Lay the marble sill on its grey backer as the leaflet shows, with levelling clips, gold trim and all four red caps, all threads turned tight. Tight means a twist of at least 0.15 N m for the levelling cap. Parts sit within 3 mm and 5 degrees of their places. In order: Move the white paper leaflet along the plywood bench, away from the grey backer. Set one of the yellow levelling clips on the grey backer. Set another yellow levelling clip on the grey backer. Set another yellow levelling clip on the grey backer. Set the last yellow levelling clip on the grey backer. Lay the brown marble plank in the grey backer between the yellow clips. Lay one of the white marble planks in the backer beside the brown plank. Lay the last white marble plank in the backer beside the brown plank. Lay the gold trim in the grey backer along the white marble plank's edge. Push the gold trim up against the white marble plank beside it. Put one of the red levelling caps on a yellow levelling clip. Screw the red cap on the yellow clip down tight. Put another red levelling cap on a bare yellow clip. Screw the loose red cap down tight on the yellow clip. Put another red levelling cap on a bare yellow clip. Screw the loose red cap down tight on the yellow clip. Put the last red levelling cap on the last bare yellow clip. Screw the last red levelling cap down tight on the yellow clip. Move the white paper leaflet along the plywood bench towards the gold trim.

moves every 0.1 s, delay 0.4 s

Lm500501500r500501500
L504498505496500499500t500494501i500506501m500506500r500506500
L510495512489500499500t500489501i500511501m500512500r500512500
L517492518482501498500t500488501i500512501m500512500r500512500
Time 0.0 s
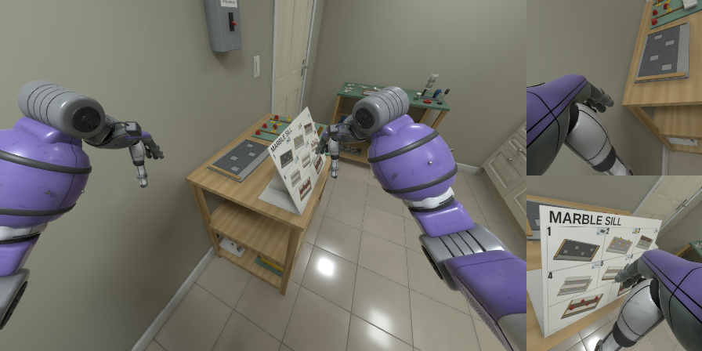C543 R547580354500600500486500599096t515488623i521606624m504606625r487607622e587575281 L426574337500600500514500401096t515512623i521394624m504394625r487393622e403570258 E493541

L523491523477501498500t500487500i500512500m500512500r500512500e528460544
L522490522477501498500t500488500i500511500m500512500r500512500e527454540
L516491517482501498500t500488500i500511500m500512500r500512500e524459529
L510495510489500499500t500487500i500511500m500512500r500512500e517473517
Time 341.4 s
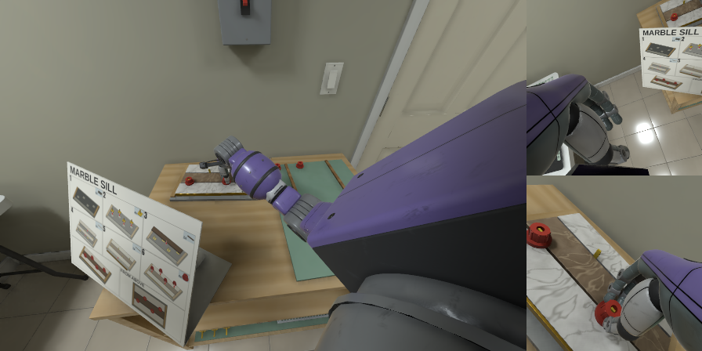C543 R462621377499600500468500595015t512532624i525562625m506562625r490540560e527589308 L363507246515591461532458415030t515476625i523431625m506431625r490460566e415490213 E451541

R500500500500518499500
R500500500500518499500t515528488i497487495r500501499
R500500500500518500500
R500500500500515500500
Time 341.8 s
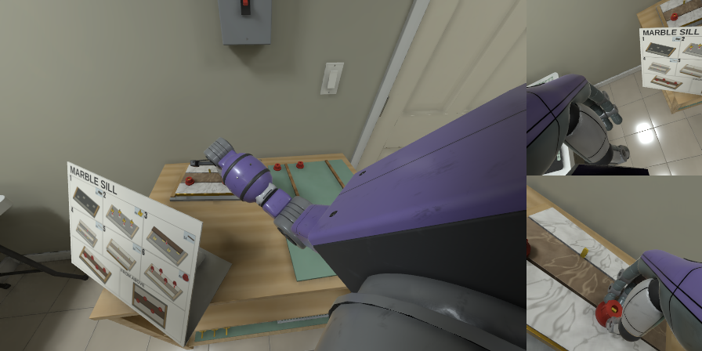C543 R462621377499600500493500600014t508533623i524561625m505562625r490542557e521590306 L363507246515591461532458415030t515476625i523431625m506431625r490460566e415490213 E451541

Rt518528488
hold
Rt520528488i496487495m499485493
hold
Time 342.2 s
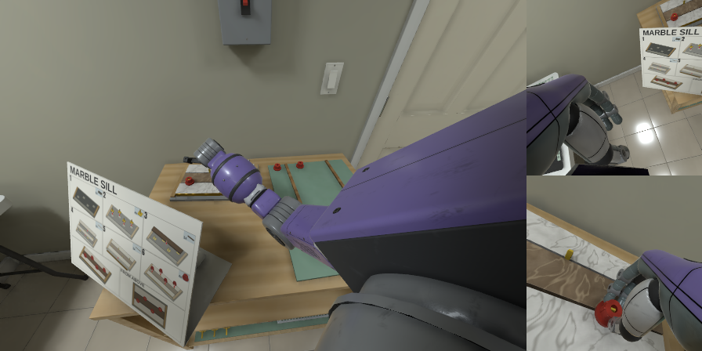C543 R462621377499600500516500599012t507534622i525560624m506562625r490543556e515588305 L363507246515591461532458415030t515476625i523431625m506431625r490460566e415490213 E451541

Rt522529487i496486495m500485493
hold
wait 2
R500500501500498500500t507517494i497491497m500492496
R501500502500493500500t497502500i500499500m500499500
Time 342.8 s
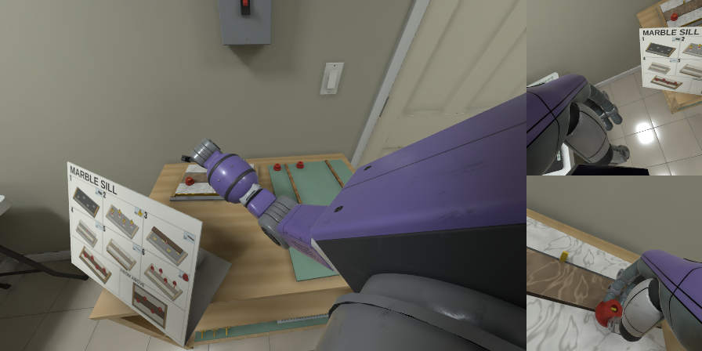C543 R462621377499600500525500597012t507533623i525561625m505561624r490543556e513588305 L363507246515591461532458415030t515476625i523431625m506431625r490460566e415490213 E451541

R501500502500477500500t496500500i500501500m500501500e523503506
R501500501499460499500t497499499i500502500m500502500
R501500500499451500500t497500499i500503500m500503500
R501500500500454501500t498500499i500503500m500503500
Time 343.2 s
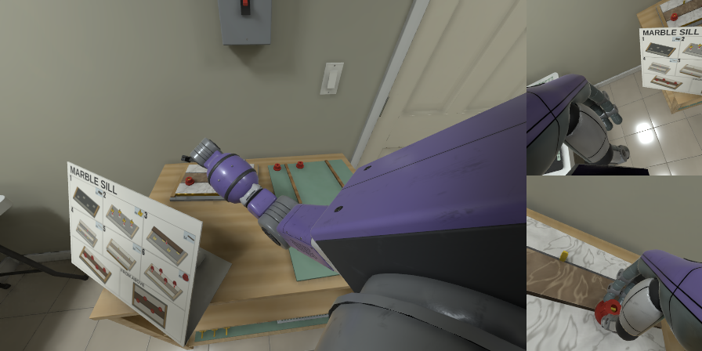C543 R462621377500600500523500597014t516532624i525561625m505562625r490543556e513588305 L363507246515591461532458415030t515476625i523431625m506431625r490460566e415490213 E451541

R500499500501470501500t500494500i500507500m500506500r500499503
R499499500500488501500t502494500i499506500m501506500r500499505
Rt503496501i499503500m501504500r500499505
Ri499501500r500499506
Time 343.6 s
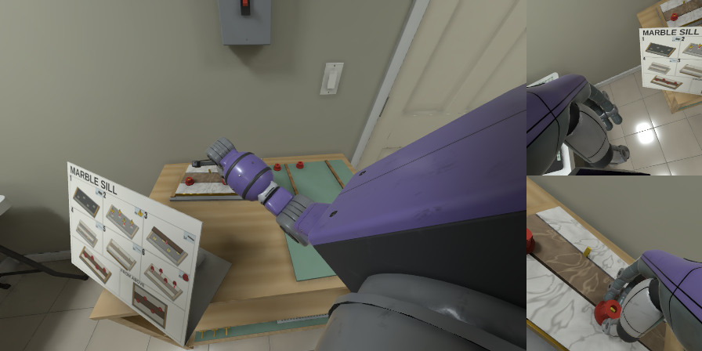C543 R462621378501600499475501597020t512529624i525563625m505564625r490543556e525589308 L363507246515591461532458415030t515476625i523431625m506431625r490460566e414490213 E451541

Rt502502500i499498500m500498500r500499506
Rt501505500i499496500m500496500
hold
Ri500496500m500496500
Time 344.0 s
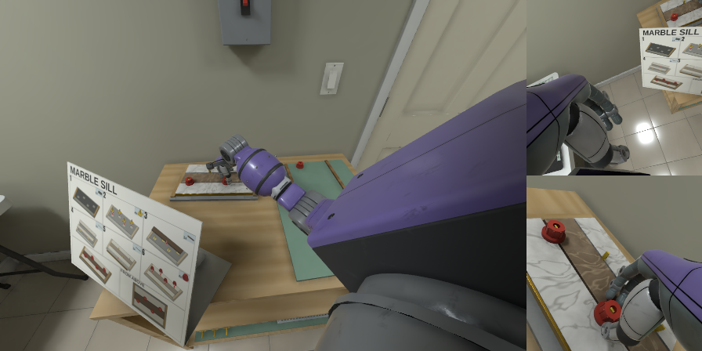C543 R462621378500600500449500586031t513524624i525570625m506570625r490542560e531588310 L363507246515591461532458415030t515476625i523431625m506431625r490460566e415490213 E451541

Rt500503500i500496500m500496500
Rt500504500i500496500m500496500
Rt500501500i500496500m500496500
Rt500499500i500501500m500496500
